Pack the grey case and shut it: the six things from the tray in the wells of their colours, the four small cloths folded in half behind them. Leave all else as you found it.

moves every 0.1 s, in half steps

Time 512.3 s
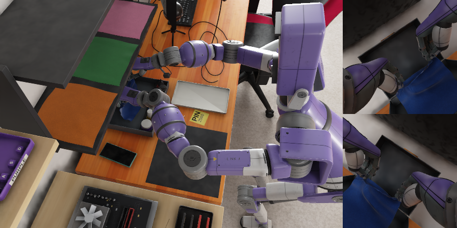C555 R448753476453588499412454504000t516553619i523555626m503554625r487549622e561737501 L440755445458588520582547467000t516452622i523443625m503446624r487449622e513725358

R478522506499500493500 L477520505497500494500
R482518504499500493500 L482518504497500494500
R483518502501500494500 L485518503497500494500
R485516503501500494500 L485518503498498495500
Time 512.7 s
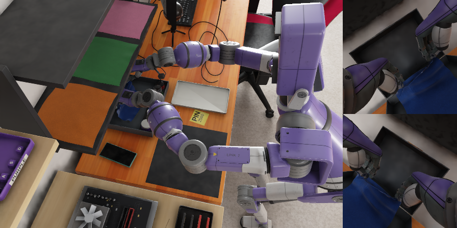C555 R444758476458591499409458504000t516553619i523555626m503554625r487549622e557735498 L437759446462591518584542466000t516452622i523443625m503446624r487449622e514724363

R491512504
L497504501498500499500
hold
L500500500500500500500
R500500500 L500500500
R501500498
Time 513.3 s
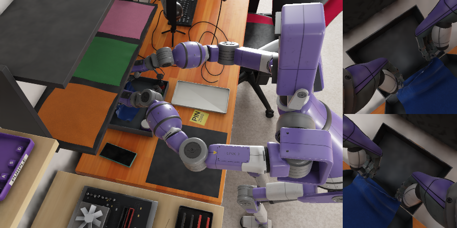C555 R443758477459591499409459504000t516553619i523555626m503554625r487549622e556735497 L436760446463591517585541466000t516452622i523443625m503446624r487449622e514725365

R505508496500502496500 L500506496499504497500
R511516492499504493500 L499514493497506494500
R512520491499506490500 L500518491496506491500
R514520492499506490500 L502518492496506491500
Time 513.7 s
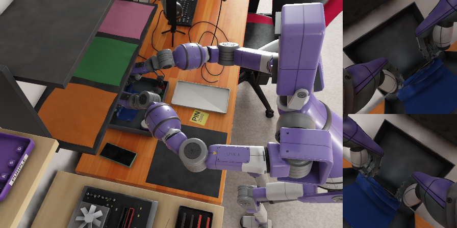C555 R445761475464593499407464507000t516553619i523555626m503554625r487549622e556736497 L436763445468593517585536463000t516452622i523443625m503446624r487449622e514724364

R515518490500504491500 L502516492496506491500
R516518491500502491500 L507514492496506491500
R515516493499502490500e500510496 L508512493498506492500
R515516493499504490500 L508514493498506492500
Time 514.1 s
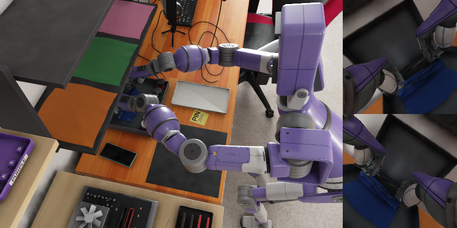C555 R449765473470595500405470509000t516553619i523555626m503554625r487549622e556737496 L438766444475595516586530458000t515452621i523443625m503446624r487449622e514725364

R514516492500504491500 L508514493495506493500
R515516493500502491500 L508514493495506493500
R515516494499502490500 L510512494496506491500
R514514496499500490500 L510512494496504491500
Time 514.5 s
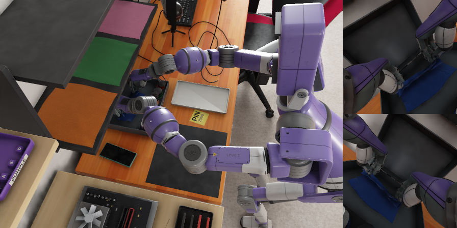C555 R452769472477597500403477512000t516553619i523555626m503554625r487549622e557738496 L440769442481597514585523453000t515452621i523443625m503446624r487449622e514725363

R515514494499500490500 L509512496495502493500
R515514494500500491500 L509512496495502493500
R514514496500500491500 L510512494495504493500
R512514495499500490500 L509510496496504491500
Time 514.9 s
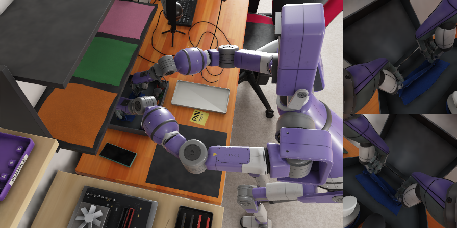C555 R455772470483599499402484512000t516553619i523555626m503554625r487549622e557739496 L442772441487599510585517450000t515452621i523443625m503446624r487449622e514725363

R508510498 L506506497
hold
hold
hold
Rt503519489i497480491m502491495r500501500 L500500500498500499500t504476486i497519491m501509496r500499500
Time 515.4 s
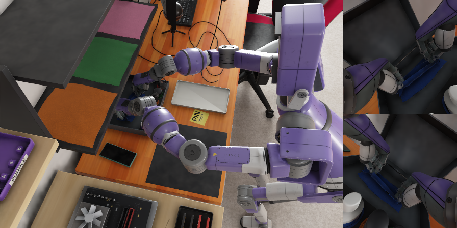C555 R456773470486599498402486512000t516553619i523555625m503554625r487549622e557739496 L443773441489599510585514450000t515452621i523443625m503446624r487449622e514725363

R500498500501500498500t501504497i498490495m502498497r500506500 Lt502491495i497510496m501503499r500495500
R500498500500500496500t500486504i499501499m501505500r500511500 L500500500499500497500t500509501i498500499m501496500r500492500
Rt499480505i500505499m500507500r500511500 L501500498499500497500t499516503i498496500m501493501r500492500
R500500500499500497500t498477506i499505500m500508501 L501498498499500497500t499517503i499496500m501492501r500493500
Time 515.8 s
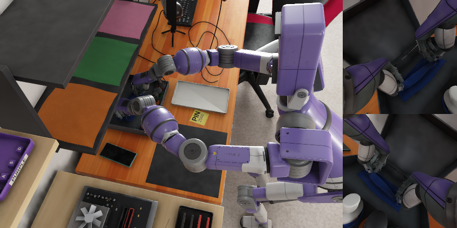C555 R456773470488599499401488512000t516544622i522557625m504558625r487559622e556738495 L443773441491599508585512449002t515459622i521442625m504442624r487442622e514724364

R501498498499500497500t499485503i499504500m500504500r500502500 L502498501497500496500m500496501r500496500
Rt500491501i499506501m500506501r500506500 L502498501t500508501i500494500m500494500r500493500
R500498500499500497500t500494500i500507500m500507500r500508500 Lt500506500i500493500m500494500r500492500
Rm500506500 L500496500
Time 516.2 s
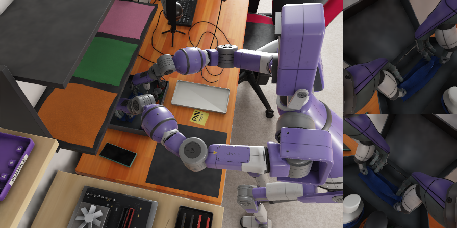C555 R457773470490599498401490512023t515528625i521565626m504566626r487565622e555737495 L444773441493599507586510449022t515472624i521435625m504435625r487435622e514724365

R500498500 L500496500498500499500
R500498500 Lm500499500
R499494502501500498500t500499500i500501500m500501500r500501500 L500496500t500502500i500499500m500498500r500499500
R499484502500498500500i500501500 L503484499e498486492
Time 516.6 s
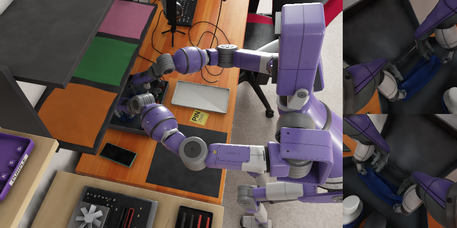C555 R457772470491600498401491512028t515525625i521568625m504569625r487569622e555737495 L444772441493600507586509449028t515475624i521432625m504432625r487431622e514723365

R498472504501498503500 L505470498502498501500m500499500e495480484
R497464505500498504500 L508464498503496504500
R498464504500496504500 L506464497503496504500
R498466504500496504500 L505466498503496504500
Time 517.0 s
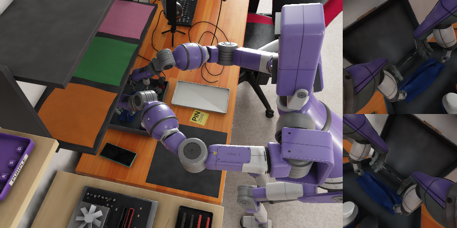C555 R456765471488599498401488510029t515525625i521569625m504569625r487570622e555734496 L445765440491599508587512451030t514476624i521431625m504430625r487430622e513720362

R498470504500498504500 L505470498503498504500
R498480504501498503500 L504480500
hold
L500500500
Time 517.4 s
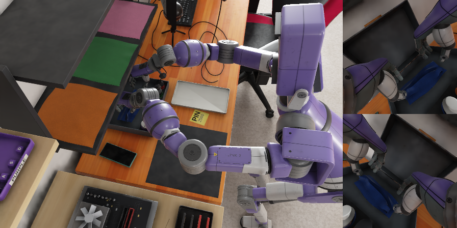C555 R456761471486599498401486508029t515525625i521569625m504569625r487570622e555733497 L446761440489599509587514452030t514476624i521431625m504430625r487430622e512718360

hold
Rt500504500i500498500m500497500r500496500 Lt501497500i500503500m500503500r500503500
R498508499499502497500t500506500i500496500m500495500r500494500 L496506500499500497500t501495500i500505500m500505500r500505500
R496514495500502496500i500496500m500495500 L491514500497500496500i500505500m500505500r500505500
R495516493499502493500t500505500i500496500m500495500r500495500 L490518501497502494500t500496500i500505500m500505500r500505500
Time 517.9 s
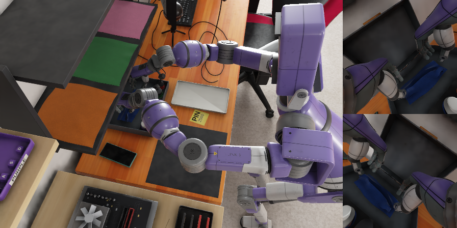C555 R455762471488599498401488509021t515530625i521566625m504565625r487565622e554733496 L445762440491599508587512452022t515472624i521435625m504435625r487435622e513719361

R497516494499502493500t500501500m500499500 L490518501497504494500t500496500m500504500
R496518495499502493500t501507498i500496499m500498499 L488518500497502494500t500499500m500501500
R496518495499502493500t500501500i500498500m500498500 L490518501496502495500t501490497i500507498m500503499
R494516494499502493500t500504499i500498500 L490516501496502495500t500499500i500501500m500501500
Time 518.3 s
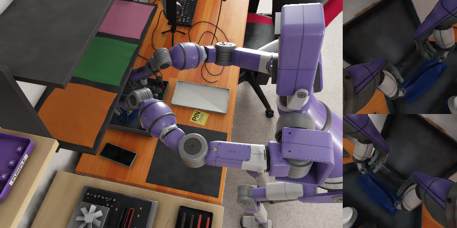C555 R455766470494600497401494510012t515535624i521562625m504562625r487562622e552733493 L443766440496600505586506450014t516468624i521440625m504438625r487438622e513719367

R496516495500502496500t501509497i500496499m500497499 L490516501497502494500t500493498i500504499m500503499
R496516498499502497500t500498500i500499500m500499500 L493516501t499504502i500497501m500499501
R498516499m500501500 L498516499m500499500
R501516498t499493502i500502501m500501501 L500516500
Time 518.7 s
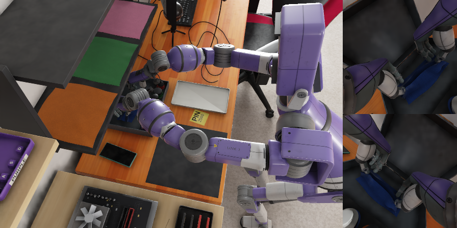C555 R454770469496600497401497512010t515535623i521560625m504561625r487562622e551733491 L442769440499600504586503449012t515467624i521440625m504439625r487438622e514720371

R500516500 L500518500t500501500
R499516502 L500516500
R500518500 L500516500
R501518498 L500516500
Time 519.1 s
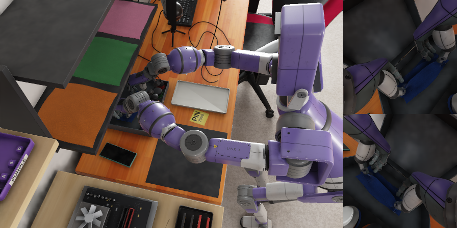C555 R454773469496600497401497512014t515532624i521561625m504561625r487562622e551735491 L442773440498600504586503449014t515468624i521439625m504438625r487438622e515722371

R502516501t500497500i500503500m500503500r500503500 L500516500t500503500i500497500m500497500r500497500
R500508500t500491500i500508500m500508500r500508500 Lt500508500i500492500m500490501r500492500
R499504502t500492500 L501510498i500491500m500488501r500491500
Li500494500m500490501
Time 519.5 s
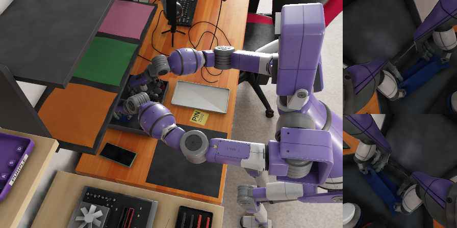C555 R454775469496600497401497512026t515526624i521567625m504568625r487568622e551736491 L442775440498600504586503449026t515474624i521433625m504432625r487431622e515723371

R500500500 Li500498500r500498500
Lr500501500
Lm500502500
Lm500503500
